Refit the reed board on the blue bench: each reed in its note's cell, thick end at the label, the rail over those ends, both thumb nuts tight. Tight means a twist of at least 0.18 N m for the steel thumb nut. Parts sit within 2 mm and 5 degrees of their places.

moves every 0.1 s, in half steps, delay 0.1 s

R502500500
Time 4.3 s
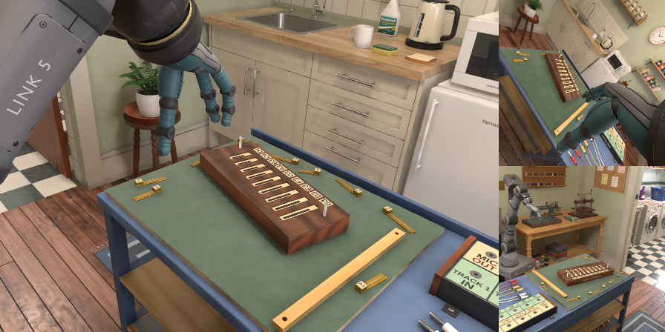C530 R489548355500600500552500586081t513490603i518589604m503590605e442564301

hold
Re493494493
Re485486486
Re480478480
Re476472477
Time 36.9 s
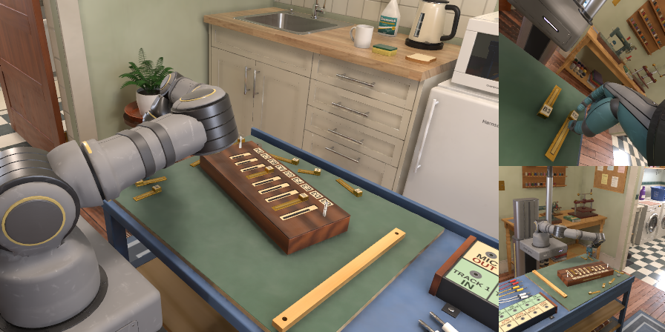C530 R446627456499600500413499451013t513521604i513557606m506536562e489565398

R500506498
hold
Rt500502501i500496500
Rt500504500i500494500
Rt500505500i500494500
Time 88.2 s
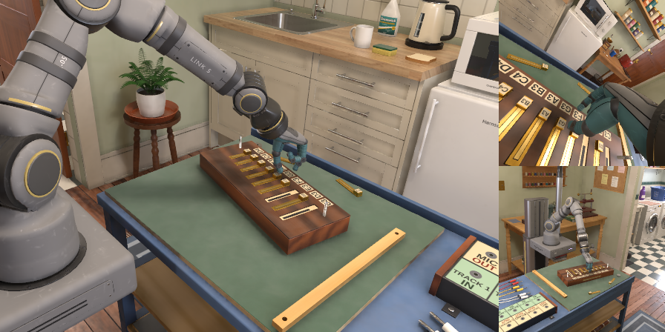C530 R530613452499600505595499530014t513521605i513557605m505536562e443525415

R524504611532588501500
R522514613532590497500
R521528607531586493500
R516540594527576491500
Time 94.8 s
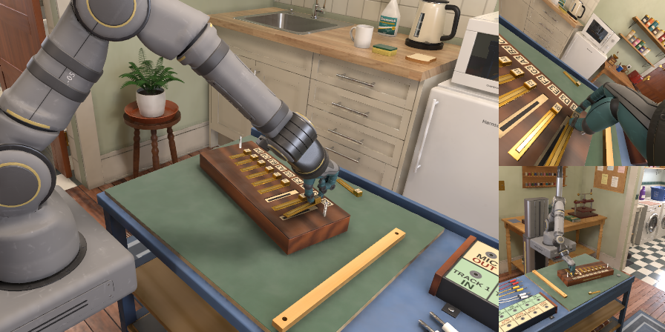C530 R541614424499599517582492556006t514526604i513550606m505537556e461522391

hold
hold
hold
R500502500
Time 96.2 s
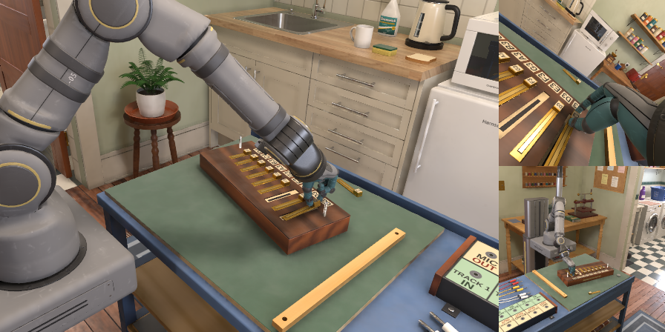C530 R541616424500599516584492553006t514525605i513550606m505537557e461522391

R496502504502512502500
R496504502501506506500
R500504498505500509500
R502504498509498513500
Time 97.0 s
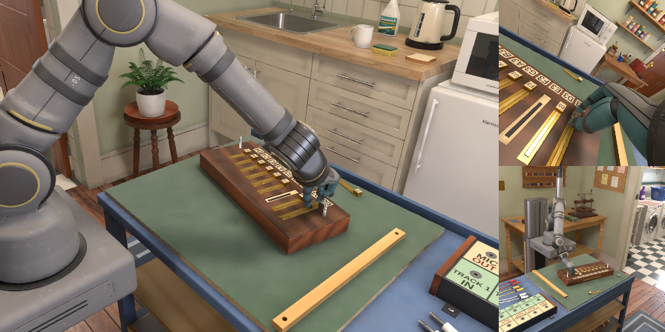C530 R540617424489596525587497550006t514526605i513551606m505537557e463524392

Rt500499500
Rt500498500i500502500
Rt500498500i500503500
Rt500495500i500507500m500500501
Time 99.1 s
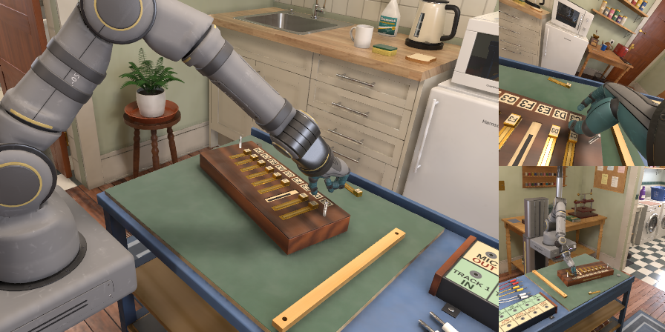C530 R546612429494593537598498520013t512521604i513558606m505536562e462523393

R550524558522608498500e498534578
R550532560523610494500e503552589
R550534560523610492500e513568588
R550536560519606488500
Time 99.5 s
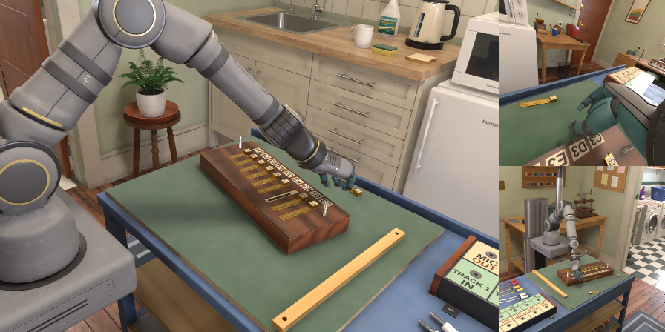C530 R556617440524586544588499453013t512521604i513558606m505536562e462530407

R546538557518598486500
R537536550513584487500
R526530539509566489500
R515520526505544492500
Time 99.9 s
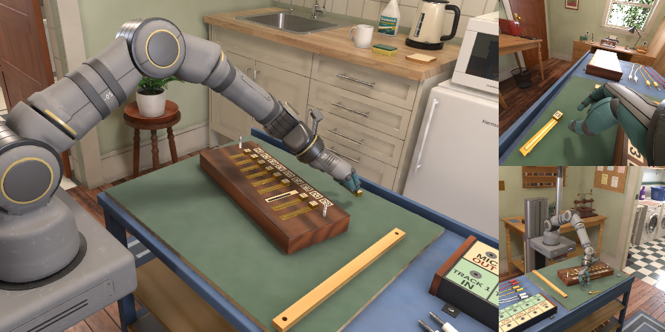C530 R563621447548581534558499419013t512521604i513558606m505536562e466542416

R509512513
hold
hold
hold
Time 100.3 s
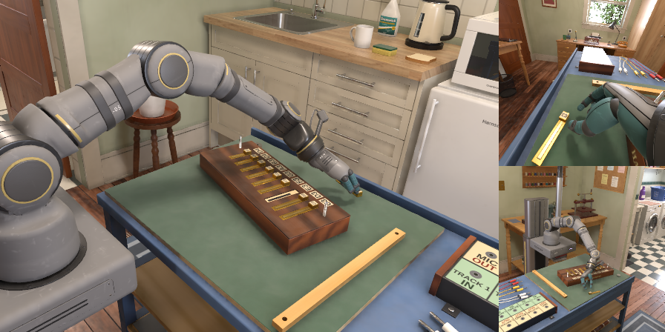C530 R565624449555579528546499411013t512521604i513558606m505536562e468552419

hold
R512506503502500500500
R523512510
R529518513
R527520513
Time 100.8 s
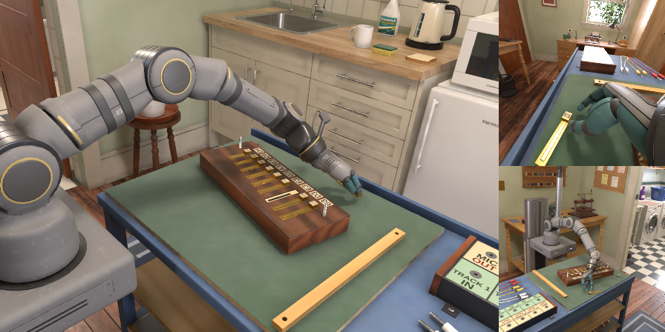C530 R568625451554579528546500411013t512521604i513558606m505536562e470556419

R521518508
R513514505
R508510501
R504504500
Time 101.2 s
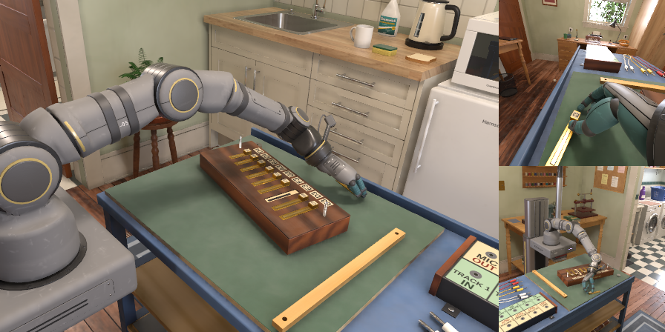C530 R570628452555579528546500411013t512521604i513558606m505536562e472561419

hold
Rt500502500i500496500
Rt499504500i500494500
Rt499504500i500494500
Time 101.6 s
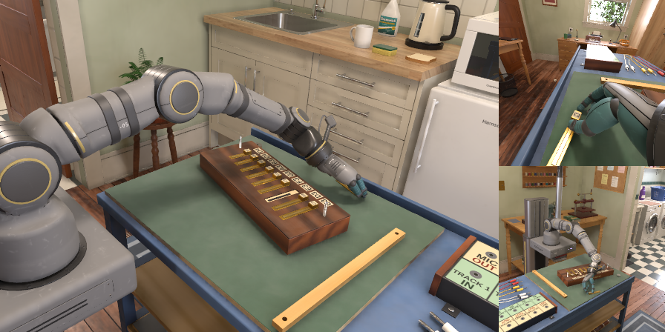C530 R570628452555579529546500411012t513522604i513556606m505536562e473562419

Rt499504500i500494500
Rt499504500i500498500
Rt499504500
Rt499505500
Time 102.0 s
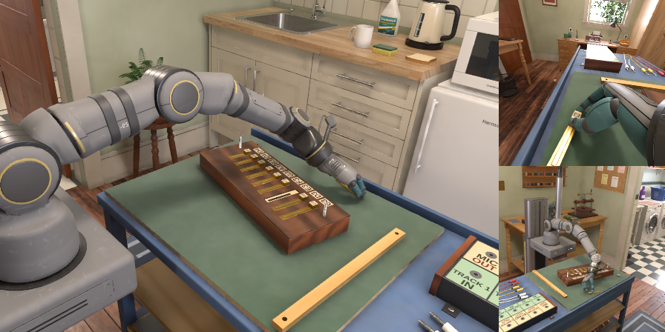C530 R570628452555579529546500411006t514526605i513552606m505537563e473562419

Rt499503499i501493498m500500499
Rt499506498i502489497m500500497
hold
Rt499507498m500500497
Rm500500497
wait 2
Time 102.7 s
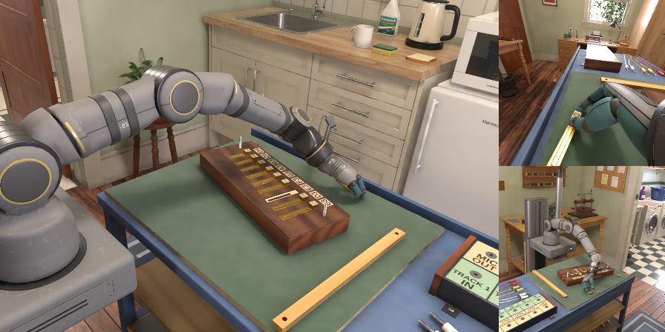C530 R571628452555579528546500411005t514526605i513550606m505537558e473562419

R492488497500492498500m500500497
R485474492500480496500
R469456485501460492500t500506498i501492498
R456448477503444492500i501493498
R454454475503446494500e434400501
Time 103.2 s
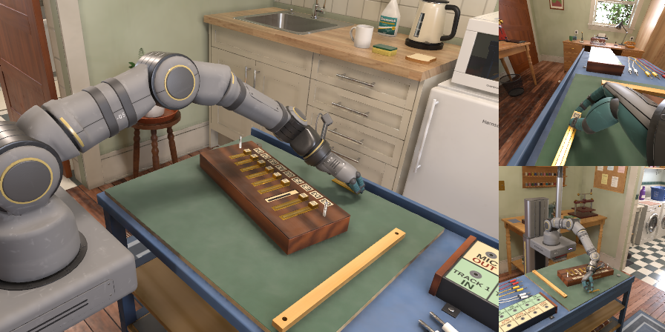C530 R568623451553577536557498418006t513525605i513550606m505537555e467548418

R460468480502456496500t501508498i501492498e441436510
R470480483502468498500
R474492479500474502500m500501499e481468490
R476488481502474500500e512452445
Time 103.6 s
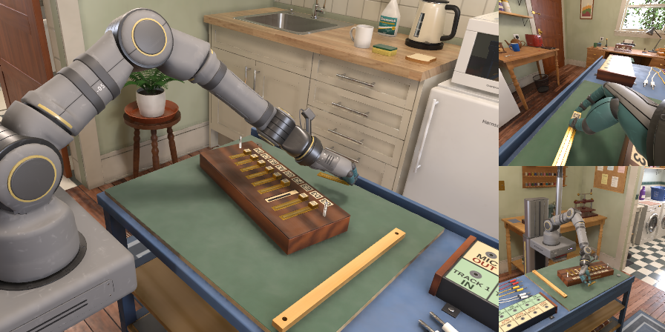C530 R562618449545575548575498434006t513525604i513550606m505537555e460540420

R477482486502472498500t501505499i500495498m500500501e529446417
R475474489504464496500t502505499e535444395
R467470488505454494500t502506499m500499502e538448371
R460466484507444493500e536454351
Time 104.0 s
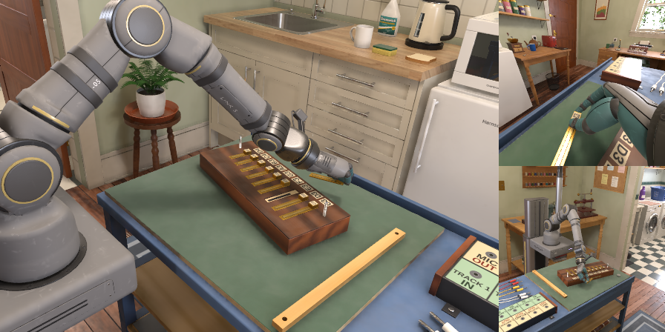C530 R557616446536574556586498448006t513525605i513550606m505537555e464530405

R452462481509434493500
R446462480511426493500t501507498
R442468478511424495500t501508498i501493498
R446474476511426495500i501492498
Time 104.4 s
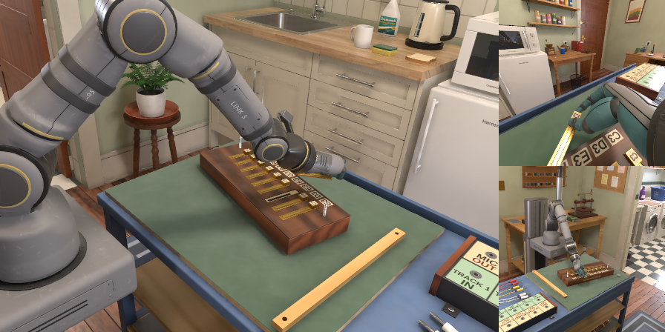C530 R548611443515571569598497481005t514526605i513550606m505536556e469527377

R450478479511432495500t501508498m500501499
R458482477511436495500
R464492476511440495500m500501498e515712302
R471504471513442495500e502732347
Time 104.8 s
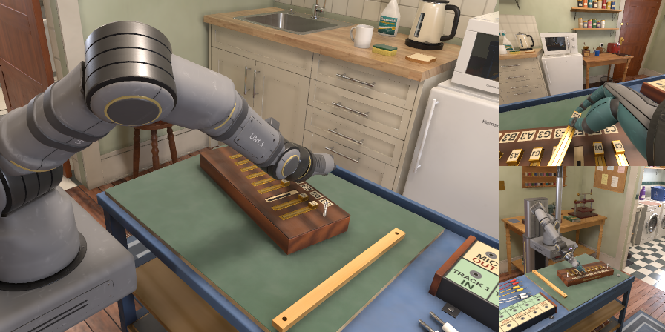C530 R539609441491568573599496516006t514526605i513550606m505537556e473538353

R476518475511452495500e496702409
R479534486510466499500e495646457
R487534495506482501500e498582486
hold
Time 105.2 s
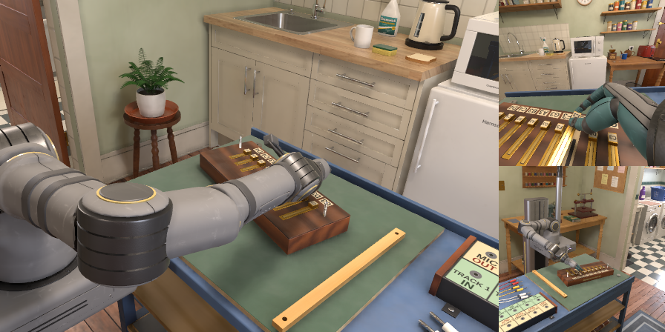C530 R534611437473565571590492542006t514526605i513550606m505538554e474570333

hold
R500502500500498500500
hold
hold
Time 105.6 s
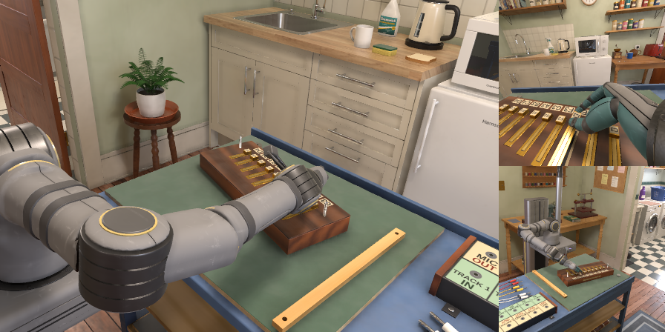C530 R533614437470564571589492545006t514526605i513550606m506538554e473574333

hold
R500506504500502500500
R500512504500502498500
R502512504500494498500
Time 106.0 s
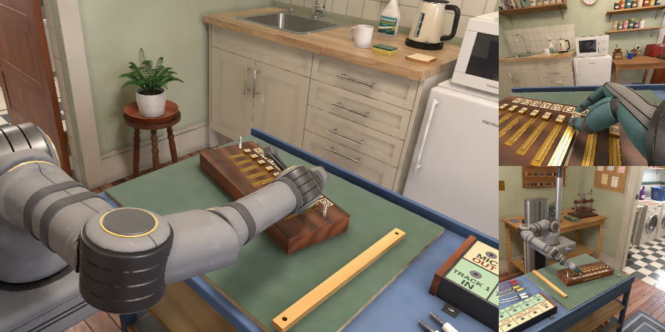C530 R533615437470564571589492545006t514526605i513550606m505538554e473575333

R504510500500486498500
R504506498498480500500t501506498i501494498
R502504496498480502500t501505499i501495499m500499501
R500502496496486502500t500505499m500499502
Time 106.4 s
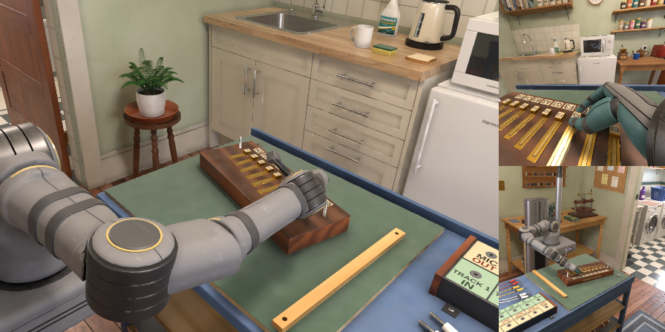C530 R533617437464564568585492553006t514525605i513550606m506538554e474580334

R498502498496494502500t500506499
R498502500490500499500m500500502
R498502502484504498500
R500502504477506493500
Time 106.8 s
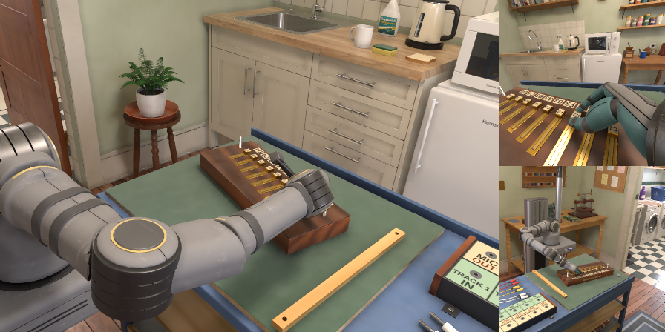C530 R533617436463567564584494555006t514526605i513550606m506537557e475578335

R497500506473508491500t500504499i500496499
R499500506479506492500t500501500i500498500
R500498504t500499500i500501500
R500498502496502498500t500498500
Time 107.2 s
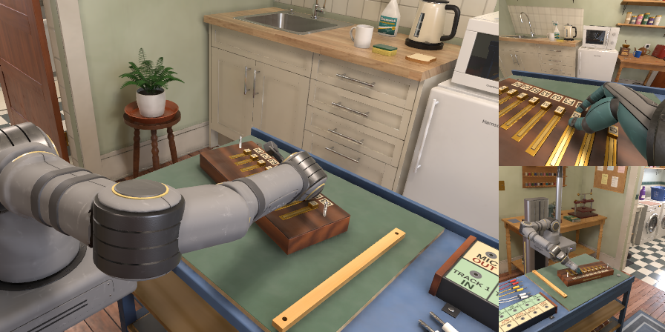C530 R533617437468576557585497552007t514525605i513551607m506537557e476568337

Rt500498500i500502500
Rt500498500i500503500
Rt500495499i500507499
Rm500500502
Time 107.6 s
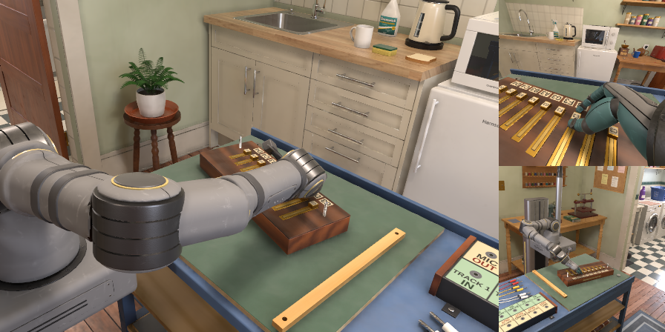C530 R533617437469576556585497552010t514523605i513553607m506537557e476566337

Rt499499500
Ri500501499m500501503
Rm500500502
Rm500500502
hold
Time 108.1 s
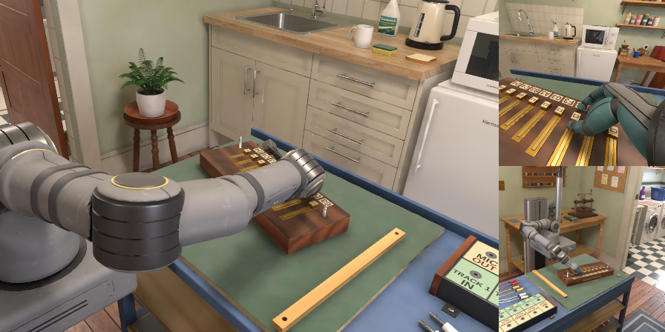C530 R533617437469576556585497552014t513521605i513558605m506537562e476566337

Rm500500502
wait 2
R500486502
R502472500
R505452494
R507442489e491482493
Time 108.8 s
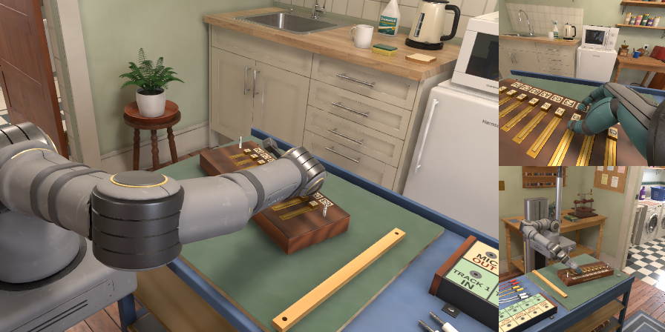C530 R533615437469577556585497552014t513521605i513558605m506537562e476564337

R507452489e493490493
hold
R502490498
hold
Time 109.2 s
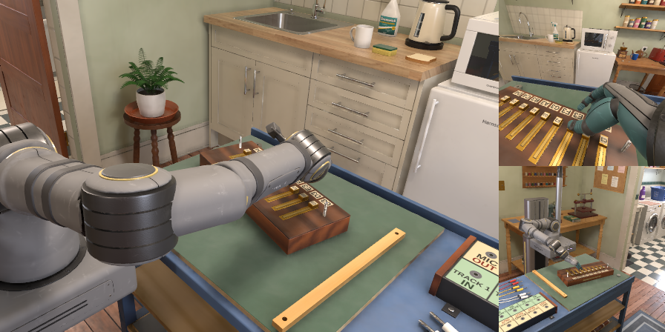C530 R534608435469576556586497552014t513521605i513558605m506537562e475563336

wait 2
Rt499497500i500504501m499499503
Rt499487501i501513502m499503517
Rt499477500i503524501m498520535
Rt500474499i504523499m500546538
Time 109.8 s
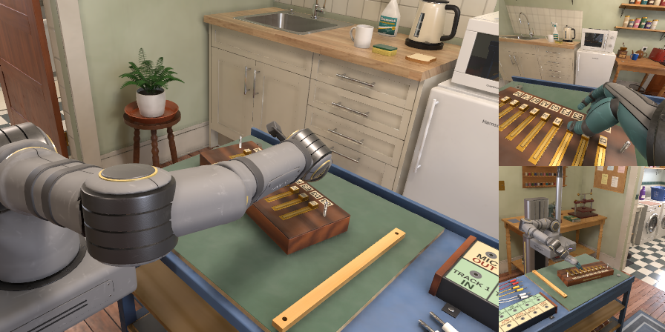C530 R534608435469576556585497552025t512514606i514566607m505537573e475563336

Rt501479497i505518497m500545525
Ri504509498m502531508
Ri503505499m501516500
hold
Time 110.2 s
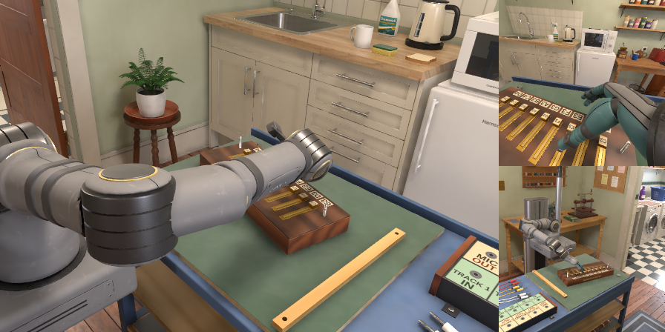C530 R534608435469576556585497552081t513490603i519589604m505583606e475563336

hold
hold
R503488492496508500500t500510501i500495501m500494500
R506478479490518497500t500516501i500490501m500489500
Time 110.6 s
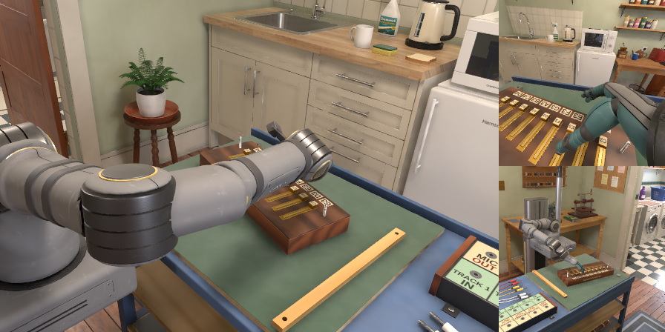C530 R534608435469576556586497552081t513489603i520589604m505589605e475563336

R511474457483536494500t499516501i500488500m500488500
R515480439475552491500t499514500i500492499m500488500
R518494425469564493500t500513500i500492499m500488500e429310579
R521506418464568494500t500506500i500489500m500488500
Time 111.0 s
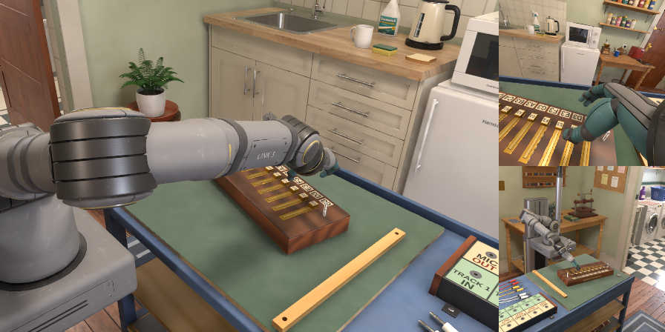C530 R536605426485584552596499529051t512510604i520575605m505572605e467540341

R523512414462570496500t500505500i500488500m500493500
R527508412462572498500t500503500i500495500m500495500
R532502411464576500500t500503500i500496500m500496500
R534502409463578504500m500498500
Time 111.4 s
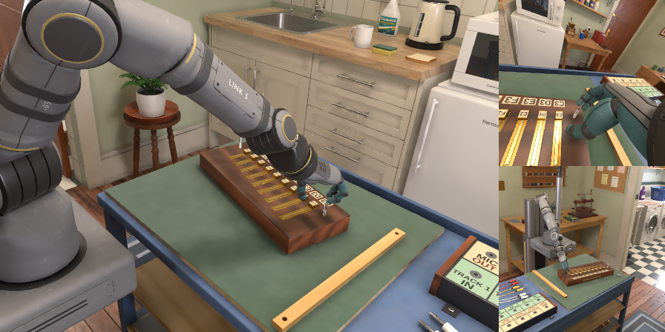C530 R541608412503594535599501490037t513515604i520565605m505564605e457518368

R536514407463580508500t501511498i500493499m500494498
R536528407462580514500t500503500i500498500m500498500
R533540413464578518500t501511498i500495499m500494499
R531546421468572521500t500495501i500502501m500502501e573554512
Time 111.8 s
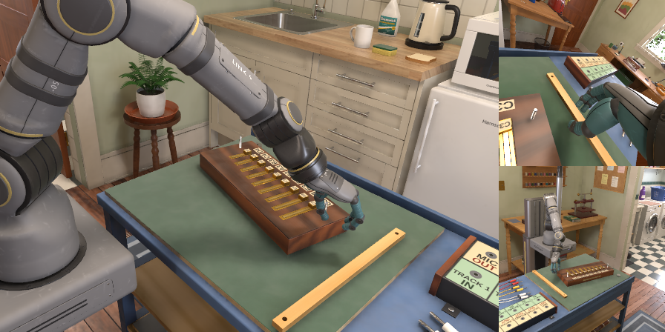C530 R546611398509598516588500453027t513521604i520560605m505560605e458518375

R523550436476558520500
R515550453482540514500t499493501
R507538473489524509500
R503524488
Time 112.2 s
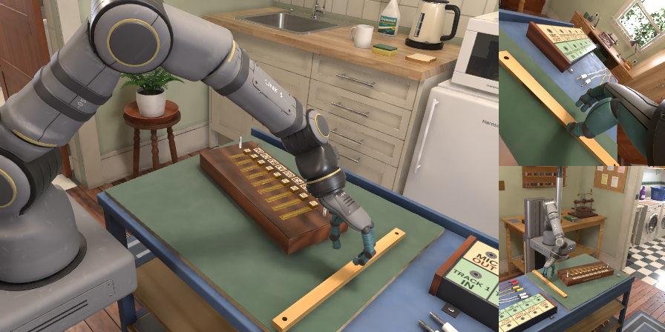C530 R550619387501600501568500427033t513517604i520562606m505562605e470528377

R500510496498504502500
hold
hold
hold
R506512505500500502500
